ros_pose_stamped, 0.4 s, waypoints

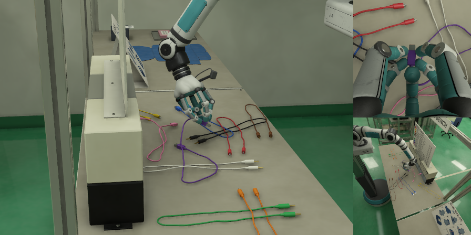R 526 -167 100, -33 41 -85, 94 24 -25, 22, tips 0 -25 147, 23 -8 147, 8 9 144, 13 -17 93, -13 -6 146. Base. Camera 814 1445 716, -12 -93 -35, -99 13 0
pose: {position: {x: 0.5255, y: -0.1668, z: 0.0999}, orientation: {x: -0.613, y: -0.741, z: -0.054, w: 0.270}}
gripper: {position: 0.0225}
thumb: {thumb_x: 0.0000, thumb_y: -0.0247, thumb_z: 0.1468}
index: {index_x: 0.0229, index_y: -0.0077, index_z: 0.1467}
middle: {middle_x: 0.0078, middle_y: 0.0088, middle_z: 0.1436}
ring: {ring_x: 0.0127, ring_y: -0.0171, ring_z: 0.0935}
little: {little_x: -0.0130, little_y: -0.0063, little_z: 0.1456}
base: {forward: 0.0000, left: 0.0000, turn_left: 0.000}

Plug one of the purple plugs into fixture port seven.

pose: {position: {x: 0.5318, y: -0.1718, z: 0.0985}, orientation: {x: -0.763, y: -0.565, z: -0.142, w: 0.279}}
gripper: {position: 0.0075}
index: {index_x: 0.0228, index_y: -0.0077, index_z: 0.1467}
middle: {middle_x: -0.0018, middle_y: -0.0004, middle_z: 0.1354}
ring: {ring_x: 0.0125, ring_y: -0.0173, ring_z: 0.0937}
little: {little_x: -0.0019, little_y: 0.0015, little_z: 0.1387}
